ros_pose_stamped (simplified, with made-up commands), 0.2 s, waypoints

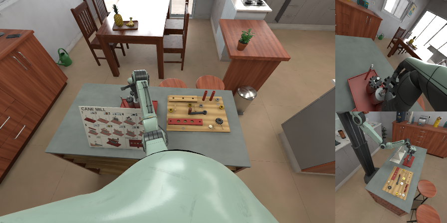R 684 359 193, -5 6 -100, 80 60 -1, 27, tips 22 24 131, 22 88 132, 8 54 76, -14 52 68. Base. Head 11 56. Camera 100 14 910, 55 11 -83, 19 -98 0
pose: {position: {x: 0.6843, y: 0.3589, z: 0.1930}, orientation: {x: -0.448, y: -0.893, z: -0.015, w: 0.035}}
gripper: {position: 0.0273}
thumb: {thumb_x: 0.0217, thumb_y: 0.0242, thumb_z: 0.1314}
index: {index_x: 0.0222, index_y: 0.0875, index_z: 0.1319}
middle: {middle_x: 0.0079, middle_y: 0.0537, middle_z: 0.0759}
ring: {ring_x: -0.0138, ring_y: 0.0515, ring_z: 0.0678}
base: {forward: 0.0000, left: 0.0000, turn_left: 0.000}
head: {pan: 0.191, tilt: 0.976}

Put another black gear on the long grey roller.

pose: {position: {x: 0.6842, y: 0.3589, z: 0.1694}, orientation: {x: -0.450, y: -0.892, z: -0.013, w: 0.037}}
gripper: {position: 0.0118}
thumb: {thumb_x: 0.0236, thumb_y: 0.0481, thumb_z: 0.1233}
index: {index_x: 0.0259, index_y: 0.0664, index_z: 0.1226}
middle: {middle_x: 0.0079, middle_y: 0.0532, middle_z: 0.0766}
ring: {ring_x: -0.0138, ring_y: 0.0507, ring_z: 0.0683}
base: {forward: 0.0002, left: 0.0000, turn_left: 0.000}
